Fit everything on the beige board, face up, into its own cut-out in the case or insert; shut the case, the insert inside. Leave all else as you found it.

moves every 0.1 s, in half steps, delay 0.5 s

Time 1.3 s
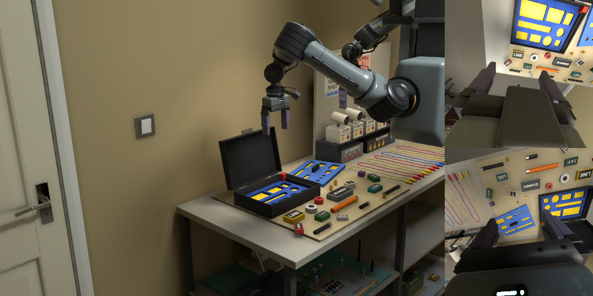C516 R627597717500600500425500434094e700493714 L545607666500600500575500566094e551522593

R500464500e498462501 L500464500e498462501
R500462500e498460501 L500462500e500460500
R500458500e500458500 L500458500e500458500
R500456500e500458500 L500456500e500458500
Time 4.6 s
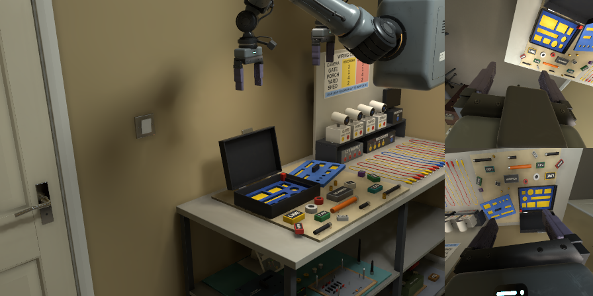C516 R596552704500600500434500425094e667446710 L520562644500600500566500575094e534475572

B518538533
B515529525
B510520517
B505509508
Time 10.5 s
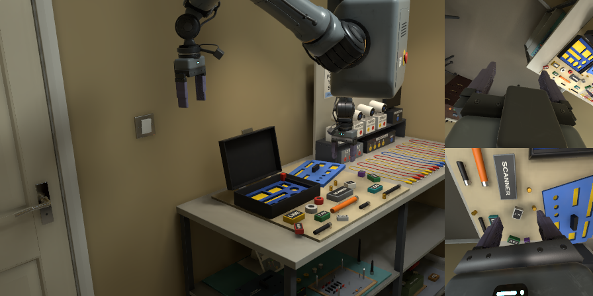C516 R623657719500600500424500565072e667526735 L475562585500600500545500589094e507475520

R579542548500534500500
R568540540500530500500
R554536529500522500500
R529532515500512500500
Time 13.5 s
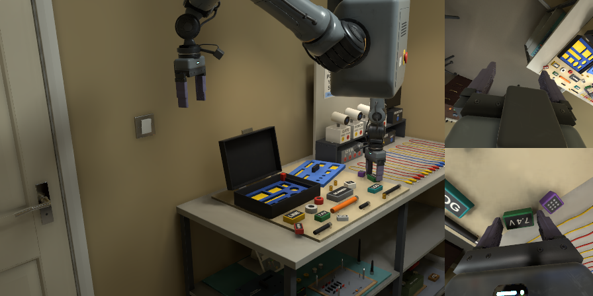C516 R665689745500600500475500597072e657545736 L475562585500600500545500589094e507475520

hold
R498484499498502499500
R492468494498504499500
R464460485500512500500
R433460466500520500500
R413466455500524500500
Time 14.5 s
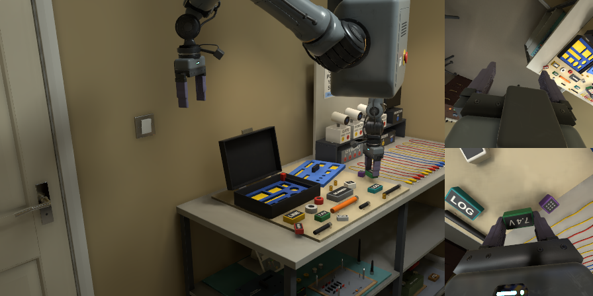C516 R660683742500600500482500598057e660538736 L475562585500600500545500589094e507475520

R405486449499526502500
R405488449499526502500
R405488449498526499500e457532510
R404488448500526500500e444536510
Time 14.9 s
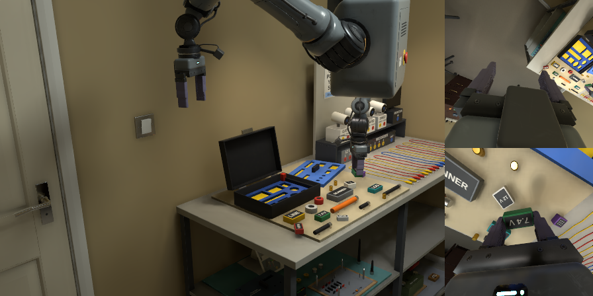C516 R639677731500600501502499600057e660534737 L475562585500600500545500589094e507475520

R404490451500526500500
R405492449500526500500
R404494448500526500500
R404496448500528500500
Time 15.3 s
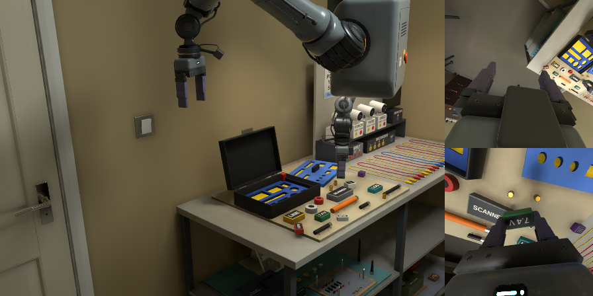C516 R621674721500600500520500598057e655538738 L475562585500600500545500589094e507475520

R405498449498528499500
R405502449498526499500
R404504448500526500500
R405510449502526501500e408542472
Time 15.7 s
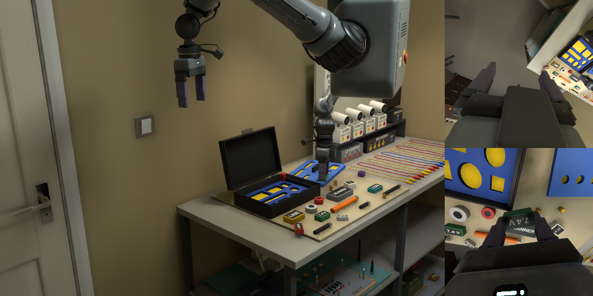C516 R600671709500600500539500592057e643546740 L475562585500600500545500589094e508475520

R410518453500526500500
R428530462500522500500
R452538473500518500500
R477534487
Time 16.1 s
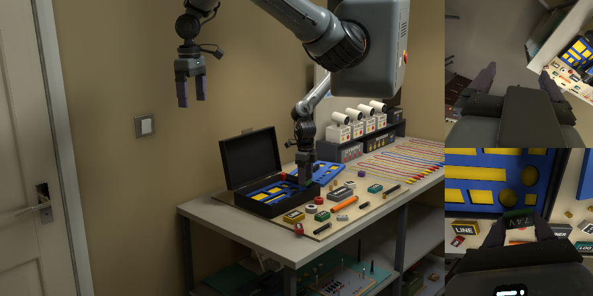C516 R576671696500600500559500581057e625557738 L475562585500600500545500589094e508475520

R492526497
R502516501
R502508501
R500502500500502500500
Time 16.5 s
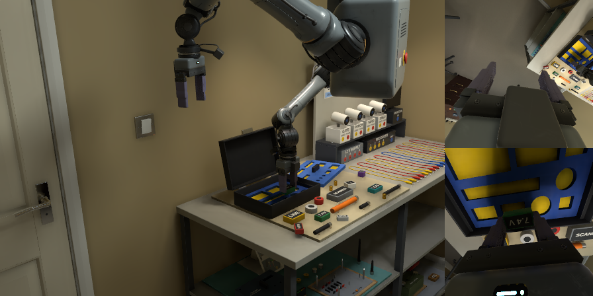C516 R558676686500600500573500569057e607566730 L475562585500600500545500589094e508475520

R500502500
hold
hold
hold
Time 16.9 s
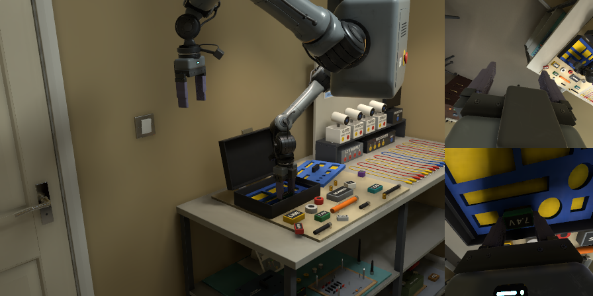C516 R556681685500600500574500567057e604570727 L475562585500600500545500589094e508475520

R500500500
R501504498
R500508497
R500510500
R500510500
R500500500500500500500
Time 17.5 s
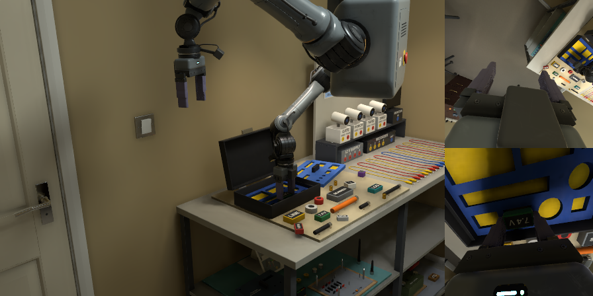C516 R556682685500600500575500566057e604570726 L475562585500600500545500589094e508475520

hold
R502500501
hold
hold
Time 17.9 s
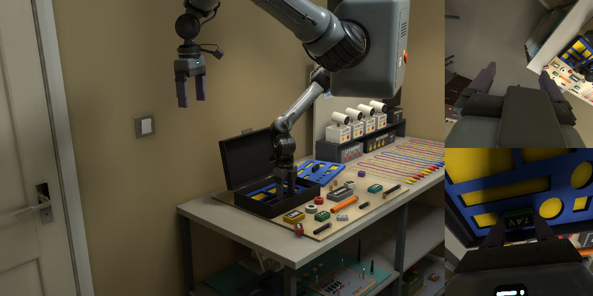C516 R556683685501600499575500566057e603571726 L475562585500600500545500589094e508475520

hold
R500496500502500501500
R500494500
R499492502
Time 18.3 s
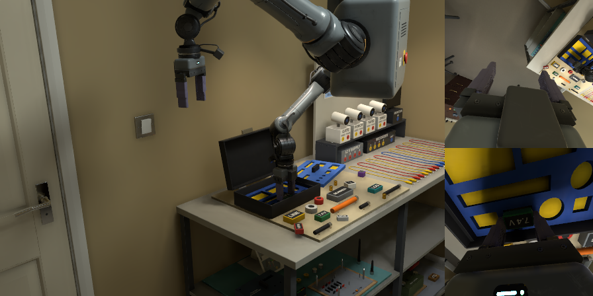C516 R556683685501600500575500566057e603571726 L475562585500600500545500589094e508475520

R499492502
R500494500
hold
hold
hold
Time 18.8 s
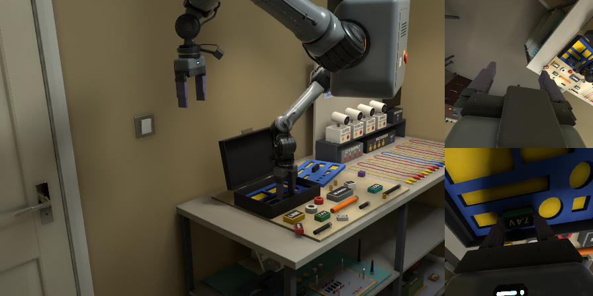C516 R557682685500600500575500566057e604571726 L475562585500600500545500589094e508475520

hold
hold
R498500499
hold
hold
R499500502
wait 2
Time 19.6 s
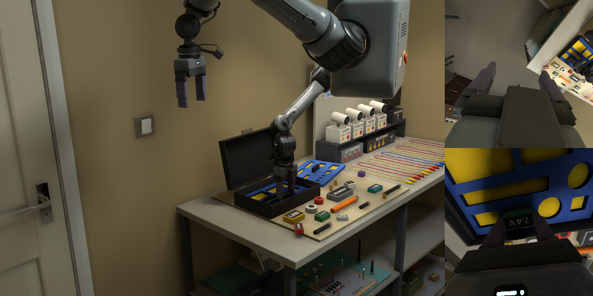C516 R556682685500600500575500566057e604570726 L475562585500600500545500589094e508475520

R500502500
R500504500499500502500
R502508501
R502510501
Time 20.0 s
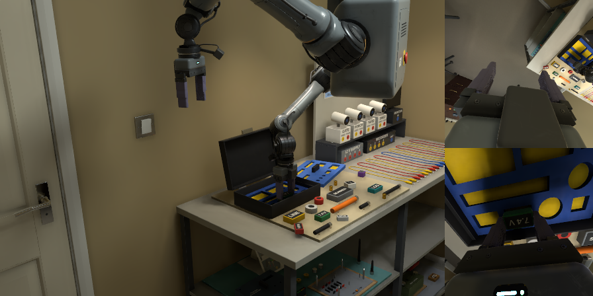C516 R556682685500600500575500566057e603570726 L475562585500600500545500589094e508475520

R500512500
R500512500
R500510500
R500508500
hold
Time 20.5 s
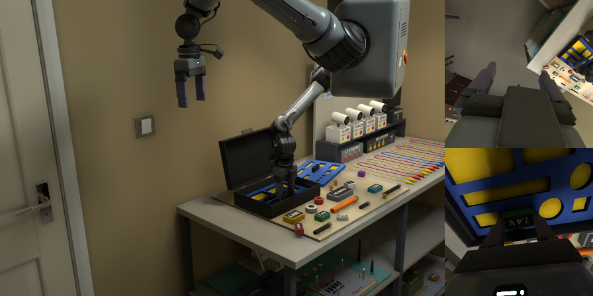C516 R556682685500600500575501566057e604571726 L475562585500600500545500589094e508475520

hold
hold
R498500499500500500510
R498500499500500500509
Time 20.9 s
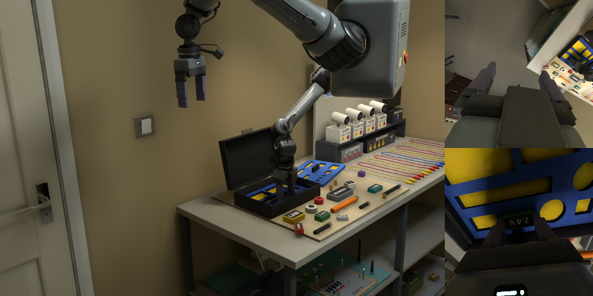C516 R556685685500600500575501566057e604572725 L475562585500600500545500589094e508475520

hold
hold
hold
hold
hold
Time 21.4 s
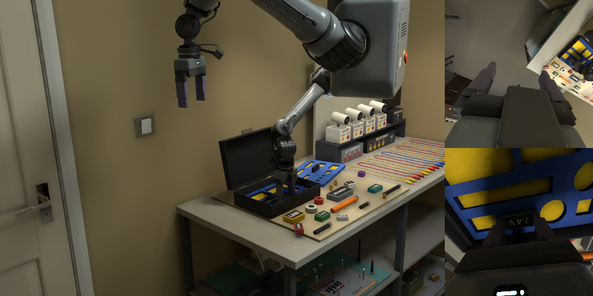C516 R556686685500600500575500566057e603572725 L475562585500600500545500589094e508475520

hold
R500486500
R503470500
R512452494
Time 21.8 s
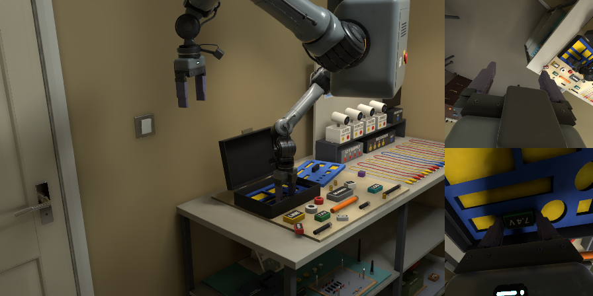C516 R556686685500600500575500566066e603572725 L475562585500600500545500589094e508475520

R526440482500500500496
R547452466
R564474453
R574498446
R571514451
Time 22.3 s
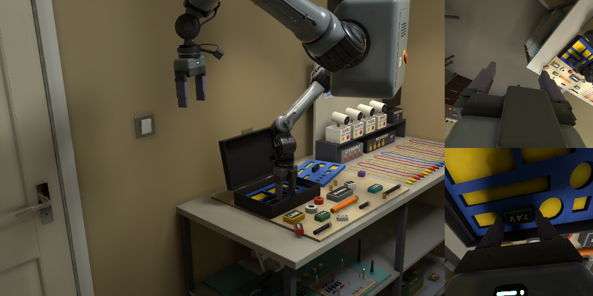C516 R557681685499600500575500566066e604571726 L475562585500600500545500589094e508475520

R557528463
R538536474e506516489
R517530485e497512490
R505522496
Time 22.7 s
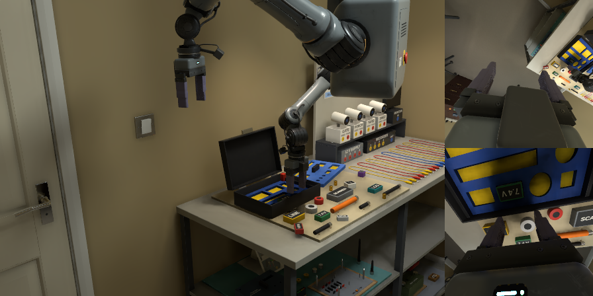C516 R566673678499600500575501566062e610568730 L475562585500600500545500589094e508475520

R503512500
R500504500
hold
hold
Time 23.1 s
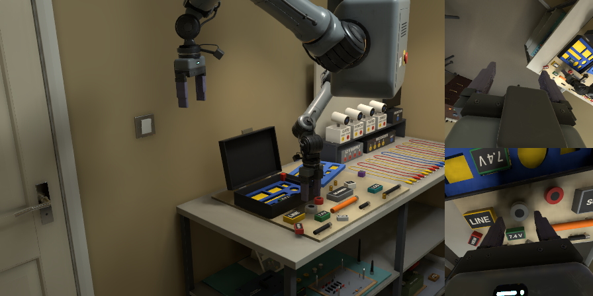C516 R579679670500600500575500566062e614572728 L475562585500600500545500589094e508475520

R499518502
R497538500
R498540499
R500530500
R502516501
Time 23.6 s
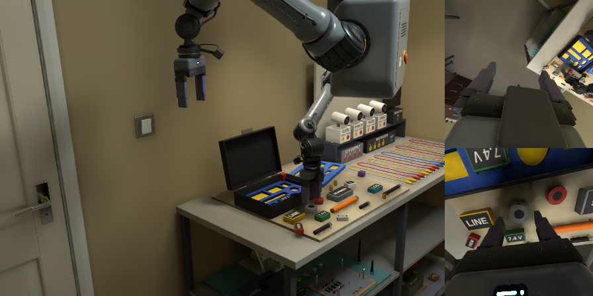C516 R579681669499600500575501566062e614573727 L475562585500600500545500589094e508475520

hold
R500500500501500498500
R500500500501500498474
hold
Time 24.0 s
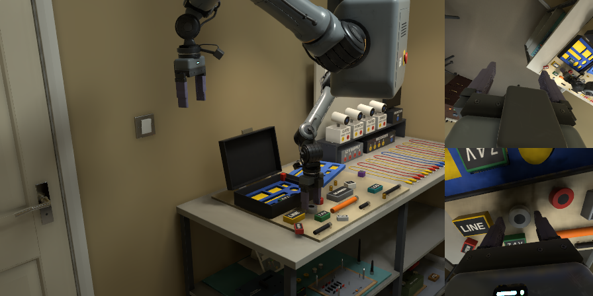C516 R579687669500600500575500566062e614576725 L475562585500600500545500589094e508475520

hold
hold
hold
hold
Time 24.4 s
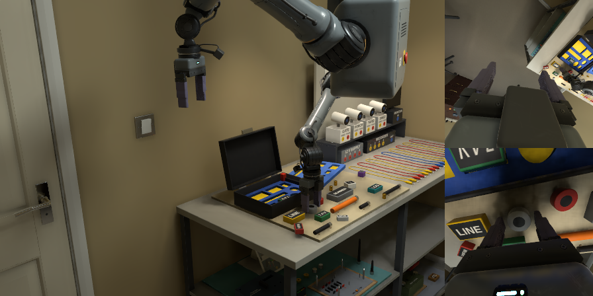C516 R579689670500600500575500566062e613577724 L475562585500600500545500589094e508475520

hold
hold
R500486500
R499470502
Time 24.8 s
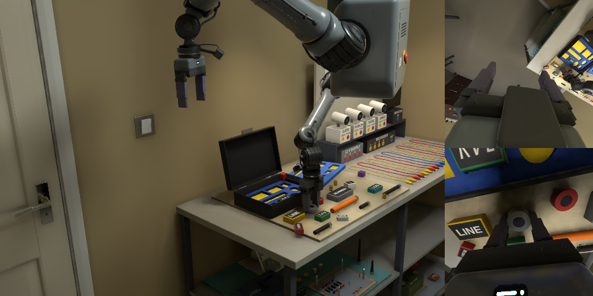C516 R579689669500600500575500566046e613577724 L475562585500600500545500589094e508475520

R495446509
R491428518
R486426537
R481436554
R478456571
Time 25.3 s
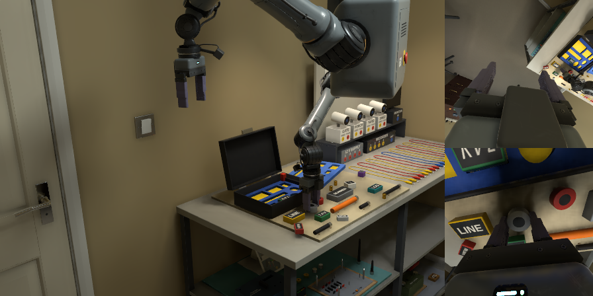C516 R579687669500600500575500566046e613576725 L475562585500600500545500589094e508475520

R474480579
R472508579
R473534570e501490506
R484550546e492504497
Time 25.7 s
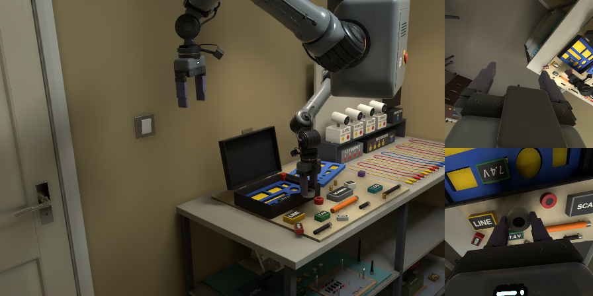C516 R577674674500600500575500566046e615569730 L475562585500600500545500589094e508475520

R493554522
R498542509
R500526503
R500514500
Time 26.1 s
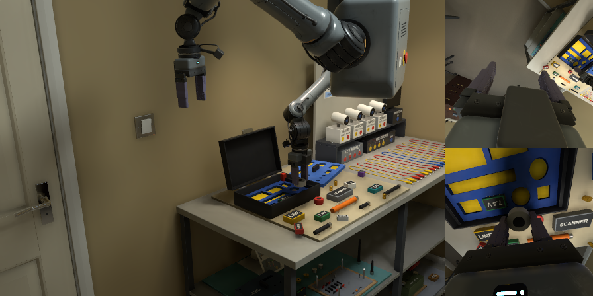C516 R571670692501600500575499566046e618562735 L475562585500600500545500589094e508475520

hold
R500504500
hold
hold
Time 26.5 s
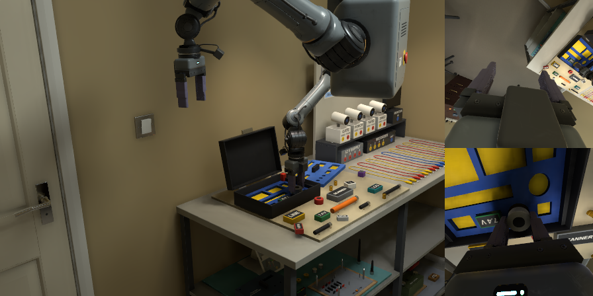C516 R569680697500600500575500566046e617564733 L475562585500600500545500589094e507475520

hold
R500502500
R500504500
R501506498
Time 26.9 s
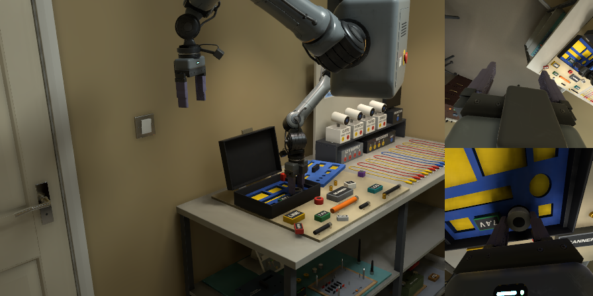C516 R569682697500600500575500566046e616565733 L475562585500600500545500589094e507475520

R501510498
R500512500
R499510502
R499510502499498502511
R500508500
R502502501500500500500
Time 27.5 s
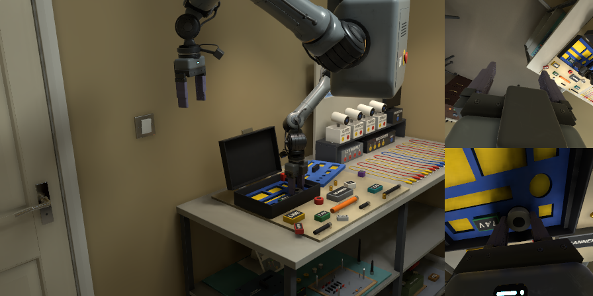C516 R569683697500600500575500566046e616566732 L475562585500600500545500589094e507475520

hold
R499500502
hold
hold
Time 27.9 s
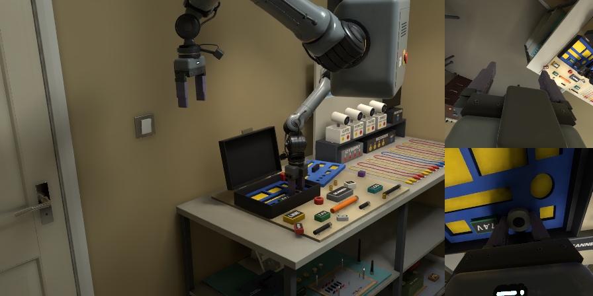C516 R569686697500600500574500567046e616567732 L475562585500600500545500589094e507475520

hold
R500484500
R504464498
R519444492
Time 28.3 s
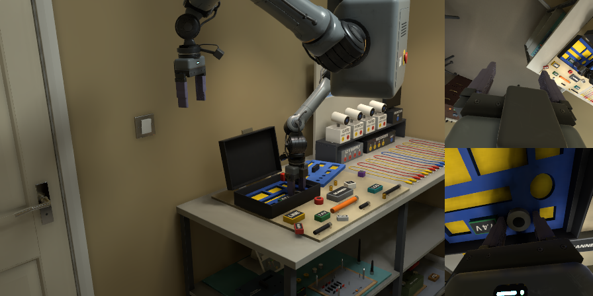C516 R569686697500600500574500567057e616567732 L475562585500600500545500589094e507475520

R542436482500500500496
R569458470
R585490462
R579520463
R557536476
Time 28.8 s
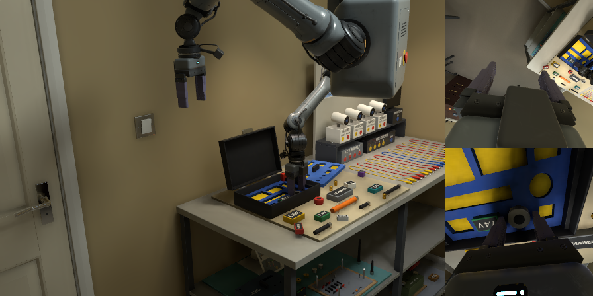C516 R569682697500600500574500567057e617565733 L475562585500600500545500589094e507475520

R527536488
R508528496
R498514499
hold
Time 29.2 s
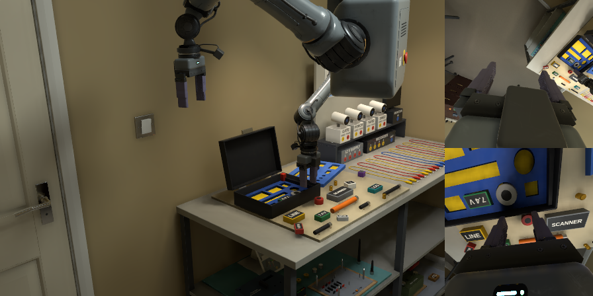C516 R583673691500600500574500567053e627560736 L475562585500600500545500589094e507475520

R502500501
hold
R500502500e492498501
R499520502
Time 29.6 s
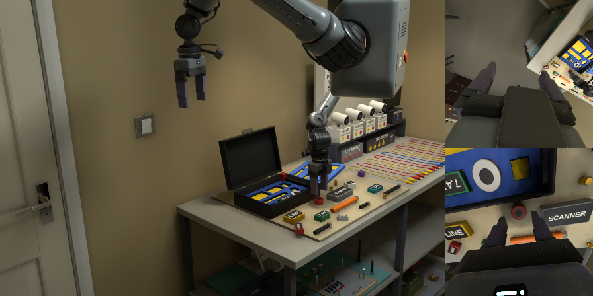C516 R591680688500600500574500567053e630563735 L475562585500600500545500590094e508475520

R498536503
R502538501
R500530500
R500516500
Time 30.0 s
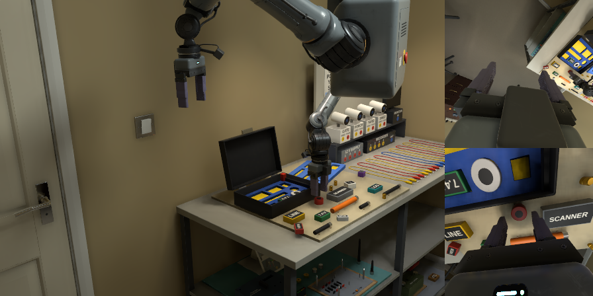C516 R591681688500600500574500567053e630563734 L475562585500600500545500589094e507475520

hold
hold
R502500501500500500474
hold
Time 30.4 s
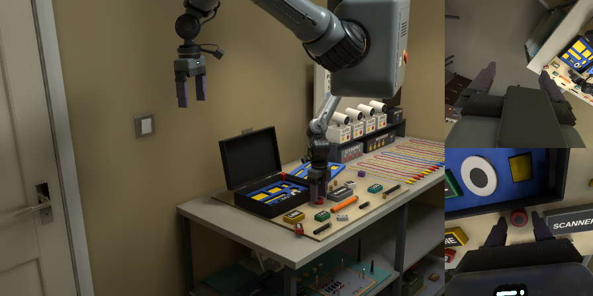C516 R591688688500600500574500567053e628566733 L475562585500600500545500589094e507475520

R500500500
hold
hold
hold
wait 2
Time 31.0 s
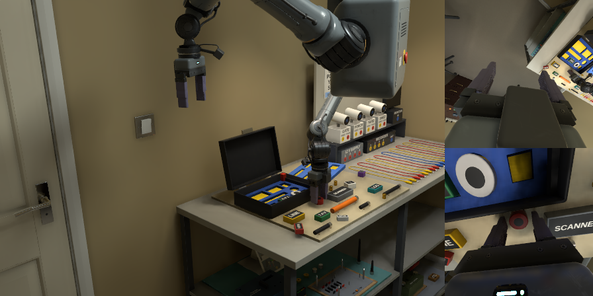C516 R591689688500600500574500567053e627567732 L475562585500600500545500589094e507475520

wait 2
R500484500
R500466500
R496438505
R491416511
R481412528
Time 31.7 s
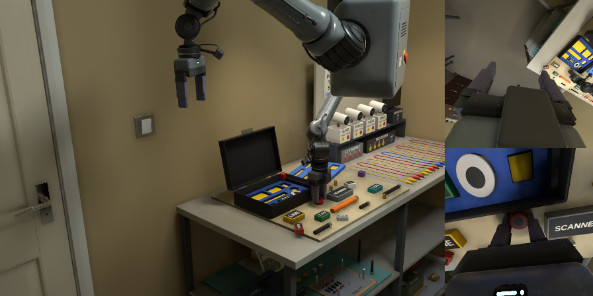C516 R591689688500600500574500567036e627567732 L475562585500600500545500589094e507475520

R468422544
R452456562
R442494574
R441528576
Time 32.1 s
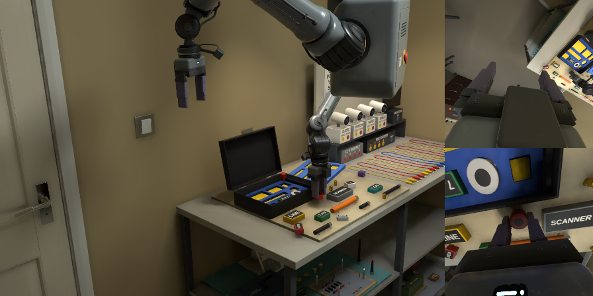C516 R590682689500600500574500567036e630563735 L475562585500600500545500589094e507475520

R446546570e458516495
R460554552
R472552536
R489542517
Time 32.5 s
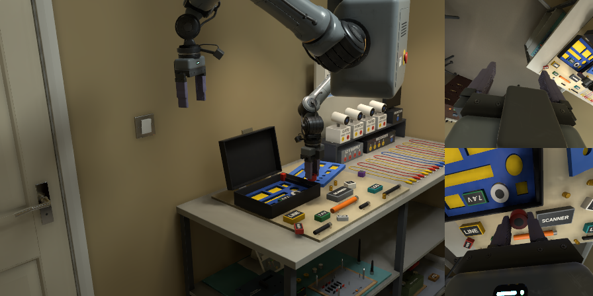C516 R583666698500600500574500567036e631554739 L475562585500600500545500589094e507475520

R496528505
R499516502
R500508500
hold
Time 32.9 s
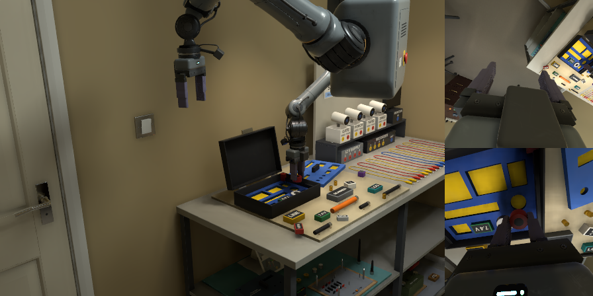C516 R572675713500600500574500567036e624557738 L475562585500600500545500589094e508475520

hold
R500502500
hold
hold
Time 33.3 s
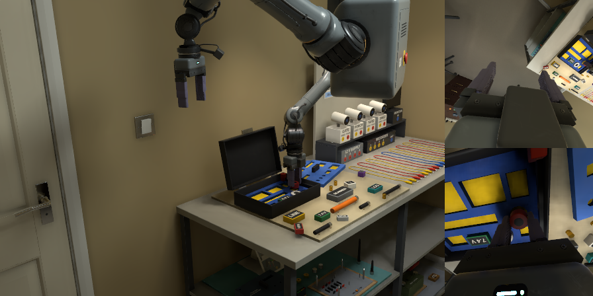C516 R570682715500600500574500567036e621560736 L475562585500600500545500589094e508475520

hold
R500500500
R500502500
R500506500
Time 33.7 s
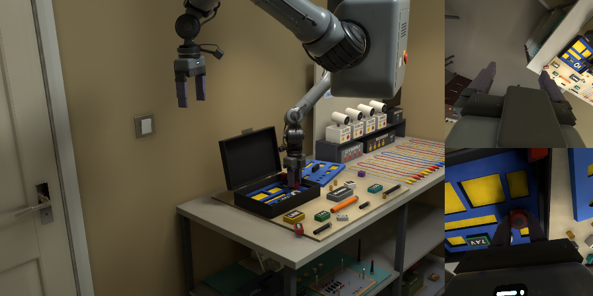C516 R570682715500600500574500567036e621561736 L475562585500600500545500589094e508475520

R500510500
R500512500
R499512502
R500510500500500500510
R500506500
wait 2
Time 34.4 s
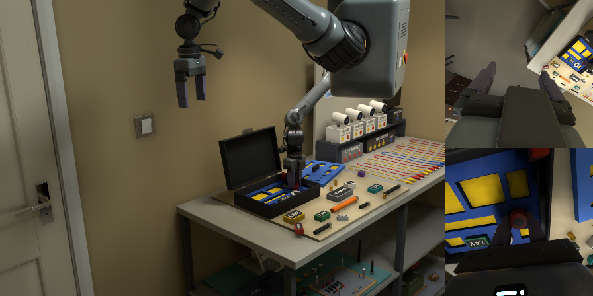C516 R570683715500600500574500567036e620561735 L475562585500600500545500589094e508475520

R500500500
hold
hold
hold
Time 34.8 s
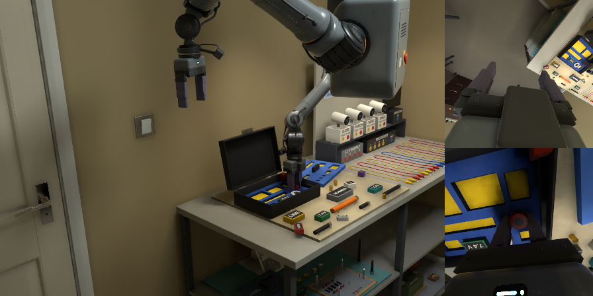C516 R570686715500600500574500567036e619563735 L475562585500600500545500589094e508475520

R500486500
R503468500500502500500
R518446503500506500500
R538434507500512500500
R563442511500514500500
R583458511500514500510
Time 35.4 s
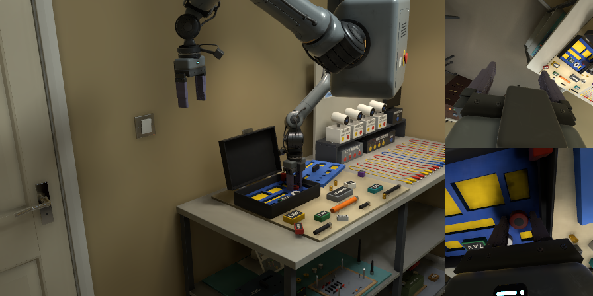C516 R570686715500600500574500567046e619563735 L475562585500600500545500589094e508475520

R597472512501514498500
R599484513498514499500
R599496513498516499500
R600502514500516500500
